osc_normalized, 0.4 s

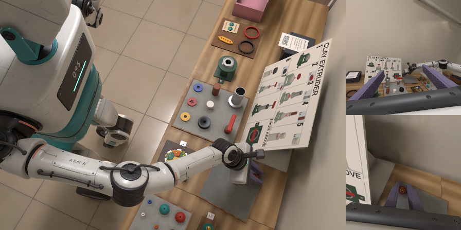R 745 -103 32, 62 -1 -79, -3 -100 0, 26. L 266 321 391, 81 -58 -7, -53 -78 33, 128. Base. Camera 481 -360 1011, -7 40 -91, 98 19 1

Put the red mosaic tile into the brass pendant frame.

[-0.033, 0.000, 0.087, -0.005, 0.012, 0.179, 0.72, 0.000, 0.000, 0.000, 0.000, 0.000, 0.000, -1.00, 0.000, 0.000, 0.000]
